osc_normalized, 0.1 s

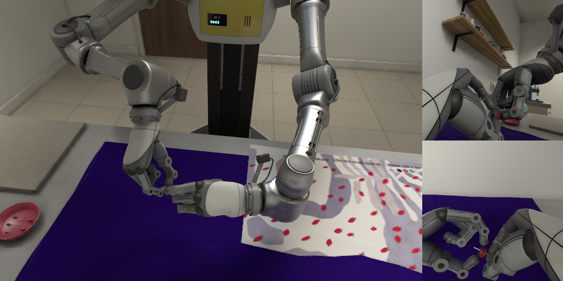R 765 -70 97, 12 44 -89, 93 -37 -6, 0, tips 19 44 122, 19 58 124, 7 48 69, -11 46 62. L 772 -53 102, -20 -90 -39, -62 42 -66, 10, tips 17 -32 122, 19 -68 123, 7 -48 72, -11 -45 63. Camera 1119 78 569, -74 -11 -67, -14 99 0

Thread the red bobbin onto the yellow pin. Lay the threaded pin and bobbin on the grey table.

[0.000, 0.000, 0.000, 0.000, 0.000, 0.000, 1.00, 0.000, 0.000, 0.000, 0.000, 0.000, 0.000, 0.000, 0.000, 0.000, 0.000, 0.000, 0.000, 0.000, 0.000, 0.000, 0.000, 0.000, 0.000, 0.67, 0.000, 0.000, 0.000, 0.000, -0.008, -0.001, 0.000, 0.006, 0.025, 0.000, 0.006, 0.025]
